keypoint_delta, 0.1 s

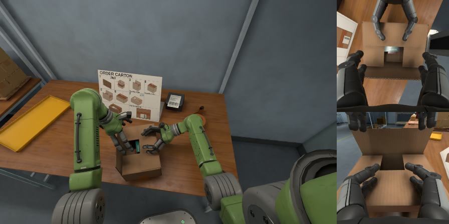R -113 658 354, -91 37 -18, -19 0 98, 55, tips 18 -36 146, 18 35 146, -18 50 147, -18 -47 147. L -189 576 340, 29 95 6, 20 1 -98, 126, tips 18 74 146, 18 -74 146, -18 -73 147, -18 73 147. Base. Camera 799, 0 77 64, 100 0 0

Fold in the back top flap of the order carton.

R499505499502500495500500504t500500500i500500500m500491499r500503500 L497498500502498500502499500t500500500i500500500m500500500r500500500 B500500500
